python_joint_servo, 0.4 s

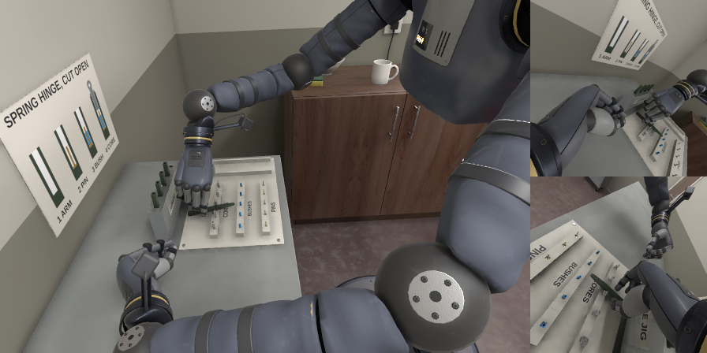R joints 44 19 -54 76 70 -64 -55, 549 -20 23, 11 0 -99, 3 100 0, 8, tips 15 31 124, 15 63 125, 7 44 74, -10 40 66, -21 39 60. L joints 44 30 -51 45 135 -63 -26, 592 139 67, -37 -86 -34, -92 40 0, 0, tips 14 -41 124, 21 -51 125, 4 -49 125, -12 -51 122, -28 -53 110. Torso joints 791. Base. Camera 436 547 499, -4 -81 -58, -100 7 -3
right.servo_j([0.765, 0.340, -0.938, 1.333, 1.219, -1.121, -0.952])
right.gripper.move(0.008)
right.move_thumb(0.015, 0.031, 0.124)
right.move_index(0.015, 0.063, 0.125)
right.move_middle(0.007, 0.044, 0.074)
right.move_ring(-0.010, 0.040, 0.066)
right.move_little(-0.021, 0.039, 0.060)
left.servo_j([0.763, 0.521, -0.888, 0.790, 2.362, -1.107, -0.460])
left.gripper.move(0.000)
left.move_thumb(0.014, -0.041, 0.124)
left.move_index(0.021, -0.051, 0.125)
left.move_middle(0.004, -0.049, 0.125)
left.move_ring(-0.012, -0.051, 0.122)
left.move_little(-0.028, -0.053, 0.110)
torso.move(0.791)
base.move(0.000, 0.000, 0.000)

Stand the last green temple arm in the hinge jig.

right.servo_j([0.761, 0.337, -0.939, 1.323, 1.218, -1.114, -0.960])
right.gripper.move(0.007)
right.move_thumb(0.015, 0.032, 0.124)
right.move_index(0.015, 0.062, 0.125)
right.move_ring(-0.010, 0.040, 0.065)
right.move_little(-0.021, 0.040, 0.060)
left.move_thumb(0.015, -0.043, 0.123)
left.move_index(0.020, -0.048, 0.124)
left.move_middle(0.004, -0.049, 0.124)
left.move_little(-0.027, -0.054, 0.110)
